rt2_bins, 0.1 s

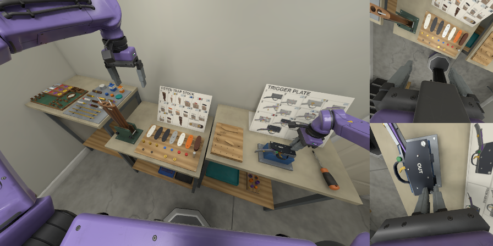R 494 -524 964, 0 0 -100, 98 -18 0, 14. L 545 263 1257, 0 0 -100, 0 -100 0, 94. Base. Camera 127 7 1529, 64 6 -77, 9 -100 0

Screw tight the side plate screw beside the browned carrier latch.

0 128 128 128 128 128 172 218 128 128 128 128 128 128 0 128 128 128
